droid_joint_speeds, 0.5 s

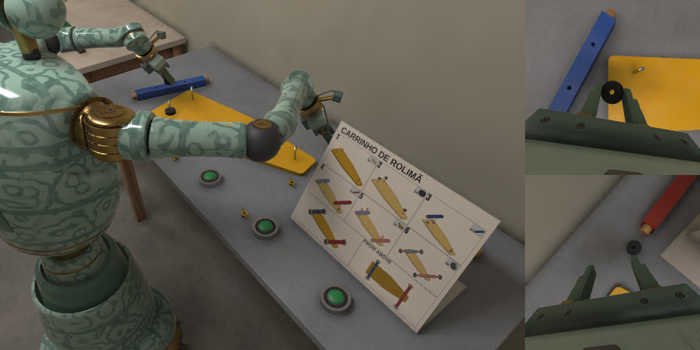R joints 93 59 -87 79 -155 92 52, 626 -517 905, 33 -45 -83, -81 -59 0, 60. L joints 87 37 -78 100 -148 91 22, 608 140 902, 45 -11 -89, -25 -97 0, 35. Torso joints 252. Base. Camera -311 -901 1648, 61 42 -67, 57 -82 1

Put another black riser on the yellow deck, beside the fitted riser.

[-0.01, -0.01, 0.01, -0.03, 0.02, -0.02, -0.01, 0.45, 0.00, -0.02, -0.01, -0.02, 0.00, 0.01, 0.00, 0.77, 0.000, 0.017, -0.043, -0.128]
